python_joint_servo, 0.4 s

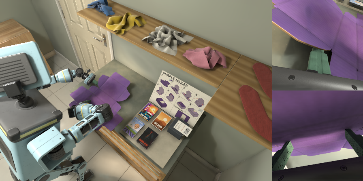R joints 103 4 -121 115 17 -98 125, 449 7 857, 84 1 -54, -2 100 0, 110. L joints 70 33 -52 65 123 -53 99, 625 139 869, 26 -90 -35, -96 -28 0, 0. Torso joints 440. Base. Camera 102 -748 2015, 47 40 -79, 65 -76 1
right.servo_j([1.805, 0.078, -2.119, 2.006, 0.297, -1.708, 2.183])
right.gripper.move(0.110)
left.servo_j([1.223, 0.578, -0.910, 1.126, 2.148, -0.927, 1.719])
left.gripper.move(0.000)
torso.move(0.440)
base.move(0.000, 0.000, 0.000)

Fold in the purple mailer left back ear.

right.servo_j([1.798, 0.083, -2.123, 1.997, 0.312, -1.685, 2.177])
left.servo_j([1.228, 0.516, -0.827, 1.010, 2.270, -1.152, 1.559])
torso.move(0.439)
